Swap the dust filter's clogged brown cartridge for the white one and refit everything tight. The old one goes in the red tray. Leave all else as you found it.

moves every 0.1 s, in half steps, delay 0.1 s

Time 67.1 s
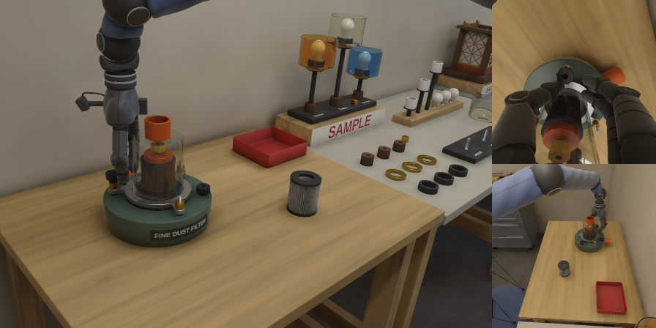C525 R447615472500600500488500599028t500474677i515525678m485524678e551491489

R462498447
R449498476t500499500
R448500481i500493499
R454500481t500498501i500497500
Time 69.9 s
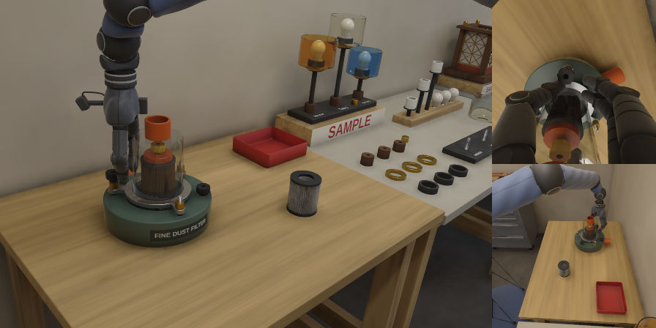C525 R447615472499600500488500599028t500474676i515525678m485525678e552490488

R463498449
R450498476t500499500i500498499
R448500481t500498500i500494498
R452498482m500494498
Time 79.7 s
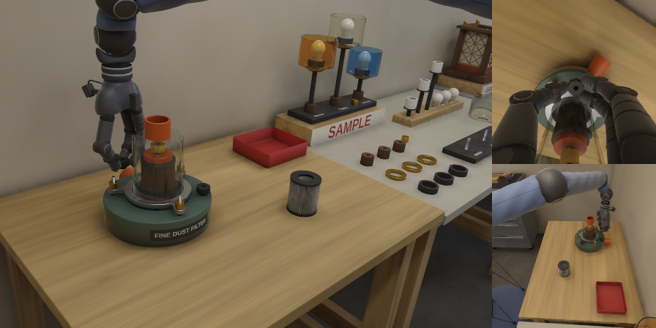C525 R444617483500600500549500587018t500480675i515521678m485519677e551500493

R503534497503508501500t500509497i500491497m500494498
R503520495501502502500t500505498i500494498m500497499
Rt500502500i500498500m500499500
R502498499t500499500i500501500m500501500
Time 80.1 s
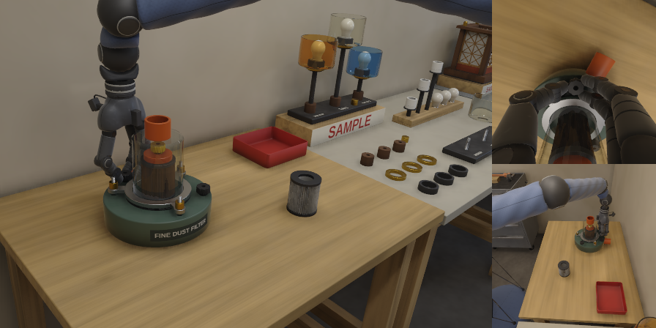C525 R445623483500600500552500586019t500479676i515521678m485520677e551504494

Rt500499500i500502500m500502500
Rt500497500i500503500m500503500
Rt500497500i500504500m500504500
hold
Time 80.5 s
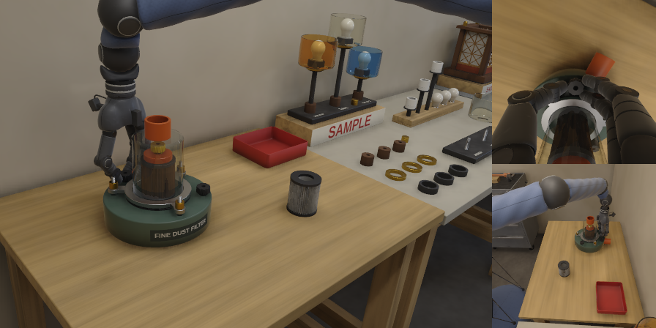C525 R445623483500600500552500586025t500476676i515524678m485523677e551504494

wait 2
Rt500499500
Rt500498500m500501500
Rm500502501
Rt500498501
hold
Rt500499500
R501492497
R501468497
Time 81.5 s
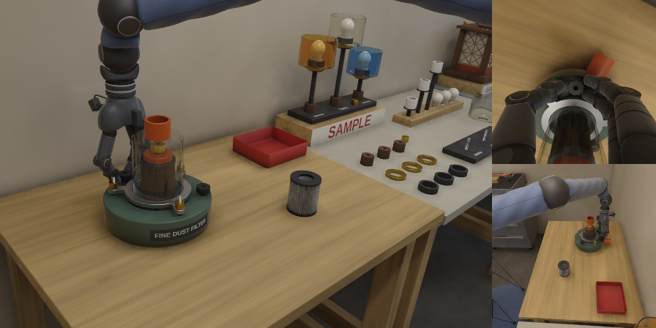C525 R445623483500600500552500586032t500472677i515527678m485527678e551504494

R501444497
R501436497
R500436500t500496500i500504500m500504500
R498416501t500487500i500513500m500513500
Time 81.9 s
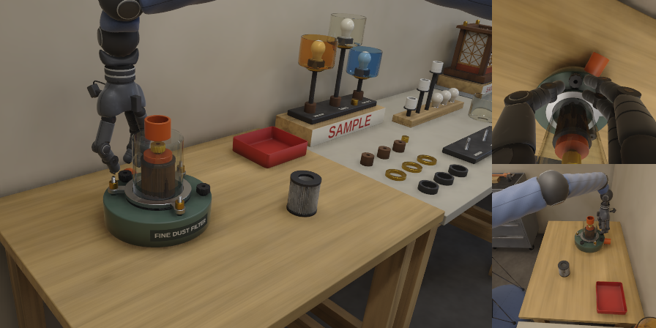C525 R444612483499600500552500586032t500472676i515527678m485527678e552496494

R496390501t500486500i500514500m500514500
R496372499m500511500
R501374496499502498500e501440456
R521394485499512498500e512436473
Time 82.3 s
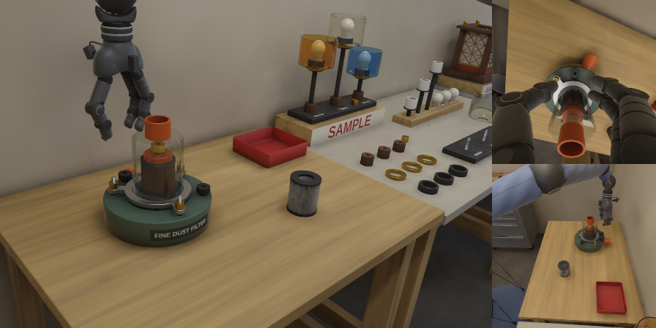C525 R444588484499600500552501586060t500458676i515540678m485540678e555482489

R544424474502524499500
R575458460502536499500
R594482445499544498500
R581494451499538498500e538482549
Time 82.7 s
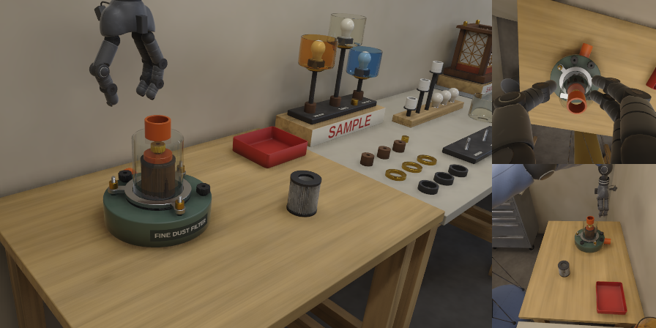C525 R455574477499600501569500573062t500457676i515541678m485541678e565472500

R556496464499528498500e525478519
R527498479499514498500e509486501
R510502491
hold
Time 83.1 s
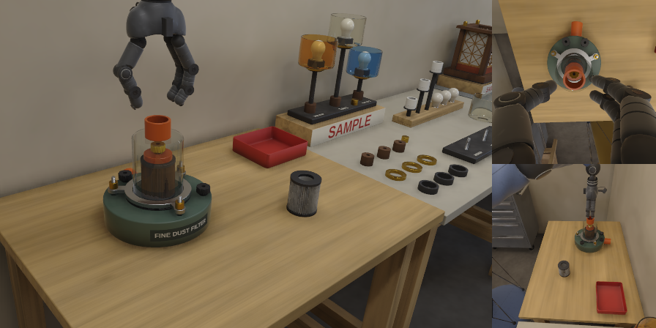C525 R465574471499600501580500560062t500457676i515541678m485541678e570467502

hold
R501514497
R503532495
R503548495
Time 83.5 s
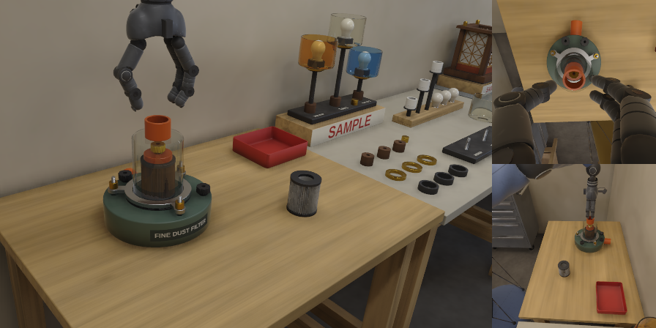C525 R465577471500600500580500560062t500457676i515541678m485541678e569469503

R501554496
R501544496
R503526495
R503510495
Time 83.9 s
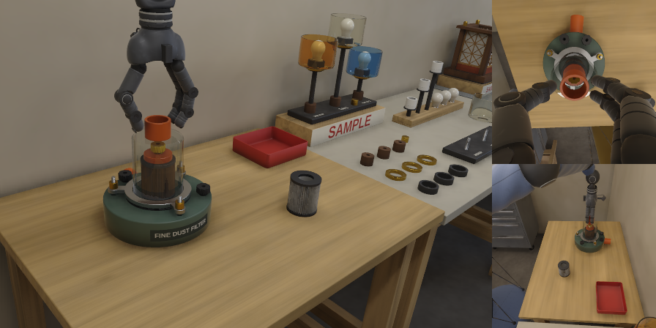C525 R465587471500600500580500560062t500457676i515541678m485541678e567475505

hold
R501496497
Rt500508500i500491500m500491500
Rt500512500i500488500m500488500
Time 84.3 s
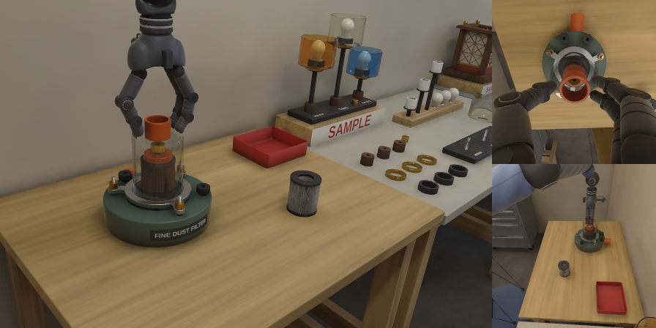C525 R465588471500600500580500560059t500459676i515540678m485540678e567475505

Rt500511500i500489500m500489500
Rt500506499i500495499m500495499
Rt500513496i500489497m500491497
Rt500522492i500482494m500485495
Rt500523492i500481494m500484495
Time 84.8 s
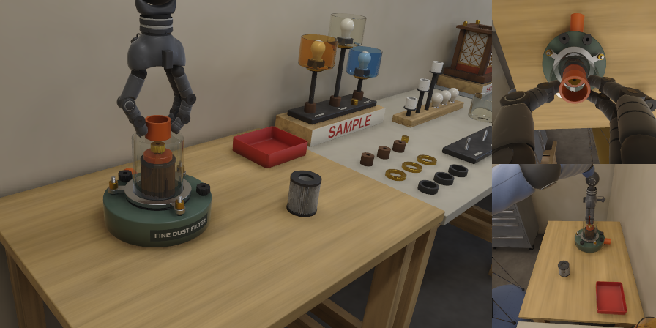C525 R465588471500600500580500560043t500466676i515533678m485531678e567475505

Rt500525492i500479494m500483495
Rm500483495
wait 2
R501490497
R499482498
R498480494
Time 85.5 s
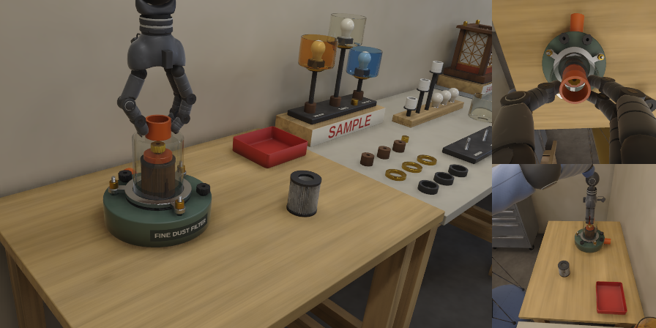C525 R465587471500600500580500560042t500467676i515532678m485530677e567475505

R501484491
R506486494
R508486498
R505486503
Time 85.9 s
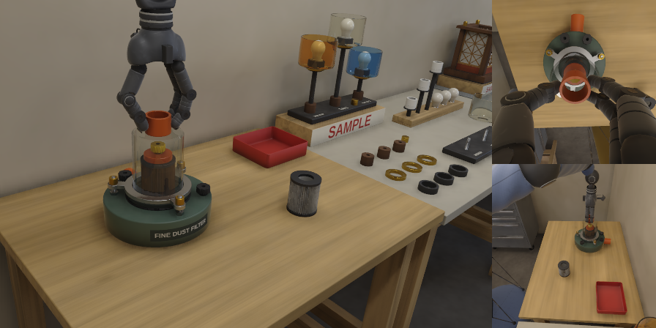C525 R466585470500600500580500560042t500467676i515532678m485530677e568473505

R500488506
R496488501499502498500
R494488495
R497488490
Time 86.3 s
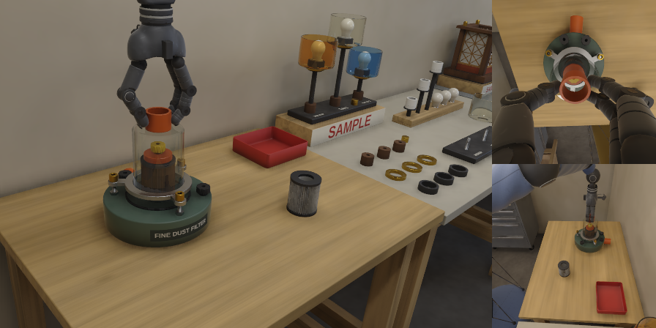C525 R465584471500600500580500560042t500467676i515532678m485530677e568473504

R501486491
R505476494
R504462499e506482492
R504432499e511452476
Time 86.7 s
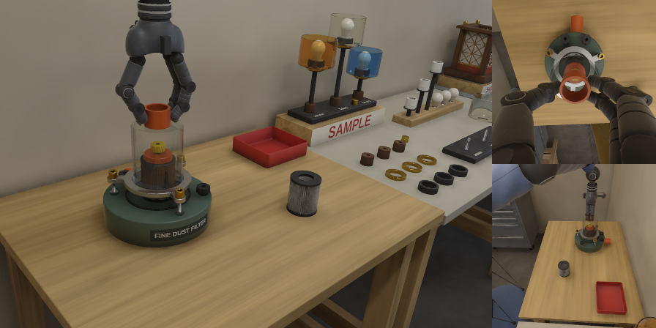C525 R465580471500600500580500560042t500467676i515532678m485530677e568470503

R503402497e516434465
R506386492e518436465
R513390481e521434460
R532422454e525438465
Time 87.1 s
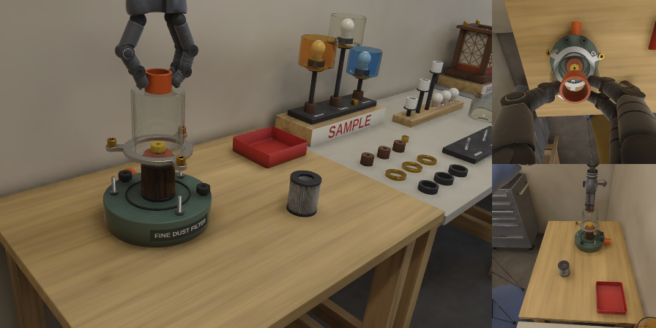C525 R466558469500600500580500560042t500467676i515532678m485530677e574455496

R550454426e524456484
R564480404e521476500
R573492398e514486506
R574504395e508496506
